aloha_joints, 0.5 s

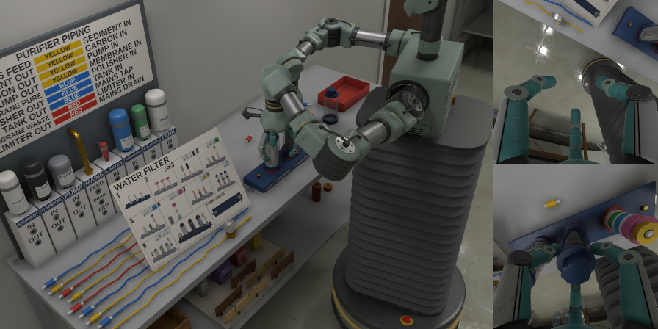R joints 94 4 -93 90 -120 105 29, 462 68 968, 1 0 -100, -92 -40 -1, 51, tips 0 -33 146, 30 16 146, -29 16 146. L joints 131 79 -104 115 -127 141 -67, 346 434 1121, 1 0 -100, 64 -77 1, 69, tips 0 43 147, 37 -21 147, -37 -21 147. Torso joints 373. Base. Camera -178 1556 2017, 39 -69 -60, -89 -45 -6
[2.288, 1.379, -1.821, 2.010, -2.212, 2.467, -1.162, 0.49, 0.000, 0.043, 0.147, 0.037, -0.021, 0.147, -0.037, -0.021, 0.147, 1.632, 0.064, -1.621, 1.570, -2.102, 1.839, 0.514, 0.36, 0.000, -0.033, 0.146, 0.030, 0.016, 0.146, -0.029, 0.016, 0.146, 0.373, 0.000, 0.000, 0.000]

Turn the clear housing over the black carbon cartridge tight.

[2.279, 1.385, -1.820, 2.018, -2.208, 2.454, -1.152, 0.49, 0.000, 0.043, 0.147, 0.037, -0.022, 0.147, -0.037, -0.022, 0.147, 1.521, 0.059, -1.484, 1.566, -2.302, 2.031, 1.625, 0.25, 0.000, -0.010, 0.138, 0.002, 0.002, 0.133, -0.002, 0.001, 0.133, 0.377, 0.000, 0.000, 0.000]
